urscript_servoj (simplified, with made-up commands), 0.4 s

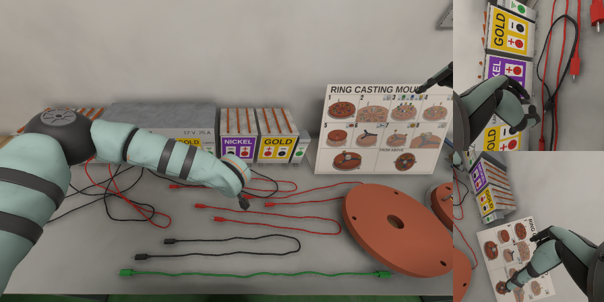R joints 112 110 -74 111 122 -87 28, 471 -411 342, 11 -27 -96, 93 36 0, 61, tips 13 -11 103, 13 89 104, 5 37 63. L joints 101 31 -95 106 70 -95 97, 519 4 52, 24 41 -88, -86 52 0, 7, tips 15 -25 90, 15 -54 91, 5 -36 62. Torso joints 187. Base. Head 0 34. Camera 184 -3 507, 70 0 -72, 0 -100 0
right: servoj([1.9576, 1.9281, -1.2849, 1.9455, 2.1284, -1.5129, 0.4869])
right: rq_move(62)
right: set_thumb([0.013, -0.011, 0.103])
right: set_index([0.013, 0.089, 0.104])
right: set_middle([0.005, 0.037, 0.063])
left: servoj([1.7611, 0.5483, -1.6570, 1.8520, 1.2197, -1.6623, 1.6926])
left: rq_move(231)
left: set_thumb([0.015, -0.025, 0.090])
left: set_index([0.015, -0.054, 0.091])
left: set_middle([0.005, -0.036, 0.062])
set_torso([0.187])
set_base([0.000, 0.000, 0.0000])
set_head([0.0000, 0.6002])

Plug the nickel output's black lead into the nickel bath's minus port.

right: servoj([1.9569, 1.9290, -1.2857, 1.9446, 2.1287, -1.5104, 0.4841])
right: rq_move(64)
right: set_thumb([0.013, -0.010, 0.103])
right: set_middle([0.005, 0.036, 0.063])
left: servoj([1.7553, 0.5427, -1.6573, 1.8456, 1.2165, -1.6633, 1.7034])
left: rq_move(229)
left: set_thumb([0.014, -0.025, 0.090])
set_base([0.000, 0.000, -0.0004])
